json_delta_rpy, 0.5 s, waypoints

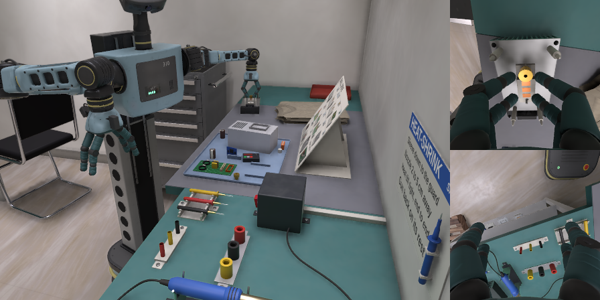R 378 -424 220, 0 0 -100, 0 100 0, 112, tips 19 -66 131, 19 66 131, -19 66 131, -19 -66 131. L 69 712 73, 6 -12 -99, 88 47 0, 26, tips 19 21 131, 19 -21 131, -19 -18 130, -19 18 130. Base. Camera 1098 -873 602, -55 72 -42, 80 60 -2

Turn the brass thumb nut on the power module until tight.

{"right": {"position": {"x": 0.0, "y": -0.1, "z": 0.0}, "rotation": {"roll": 0.0, "pitch": 0.1, "yaw": 0.0}}, "left": {"position": {"x": 9.2, "y": 18.1, "z": -2.3}, "rotation": {"roll": -0.1, "pitch": -0.4, "yaw": 67.2}, "grip": 0.19, "thumb": {"thumb_x": -0.7, "thumb_y": -3.3, "thumb_z": 0.0}, "index": {"index_x": 0.0, "index_y": 4.6, "index_z": 0.0}, "middle": {"middle_x": 0.0, "middle_y": 1.4, "middle_z": 0.7}, "ring": {"ring_x": 0.0, "ring_y": -2.4, "ring_z": 1.0}}}
